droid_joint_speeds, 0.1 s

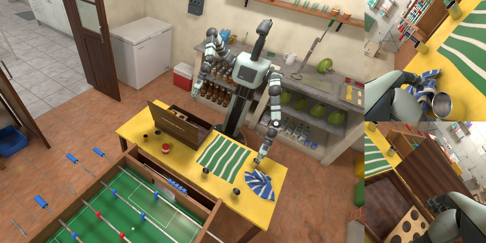R joints 156 28 16 117 28 -2 -18, 519 -247 318, 0 0 -100, 100 0 0, 81, tips 13 -10 103, 18 89 104, 3 90 105, -11 90 102. L joints 105 7 -27 68 -25 2 7, 642 362 113, 0 1 -100, -100 -8 0, 69, tips 13 1 104, 20 -80 105, 5 -80 105, -8 -34 56. Torso joints 807. Base. Camera 1698 259 1281, -62 -32 -71, -53 84 8

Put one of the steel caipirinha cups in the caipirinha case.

[0.00, 0.00, 0.00, -0.01, 0.00, 0.00, 0.00, 0.00, 0.000, 0.000, 0.000, 0.000, 0.000, 0.000, 0.000, 0.000, 0.000, 0.000, 0.000, 0.000, -0.12, 0.04, 0.03, -0.11, 0.02, 0.01, 0.01, 0.15, 0.000, 0.000, 0.000, 0.000, 0.000, 0.000, 0.000, 0.000, 0.000, 0.000, 0.000, 0.000, -0.001, 0.000, 0.000, 0.00]
